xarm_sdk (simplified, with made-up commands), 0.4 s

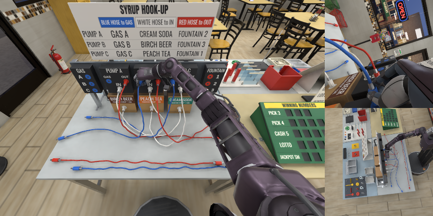R 652 21 274, 48 32 -82, -5 94 34, 7, tips 18 29 103, 22 50 108, 4 48 106, -8 36 47, -18 35 43. Base. Head -9 49. Camera 126 -13 665, 65 -10 -75, -15 -99 0
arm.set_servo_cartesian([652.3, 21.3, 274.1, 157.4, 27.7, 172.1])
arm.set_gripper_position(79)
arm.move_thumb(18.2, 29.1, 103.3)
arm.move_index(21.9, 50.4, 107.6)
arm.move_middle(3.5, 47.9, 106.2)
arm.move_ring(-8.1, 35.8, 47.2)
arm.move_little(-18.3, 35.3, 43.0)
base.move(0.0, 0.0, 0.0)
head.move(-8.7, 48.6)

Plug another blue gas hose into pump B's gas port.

arm.set_servo_cartesian([655.8, 19.8, 272.2, 157.6, 27.8, 171.6])
arm.set_gripper_position(118)
arm.move_thumb(18.5, 25.6, 103.6)
arm.move_index(21.1, 54.3, 107.6)
arm.move_middle(4.4, 51.3, 106.4)
arm.move_ring(-8.1, 35.9, 47.0)
arm.move_little(-18.1, 35.4, 43.1)
base.move(-0.2, 0.1, 0.0)
head.move(-8.7, 48.5)
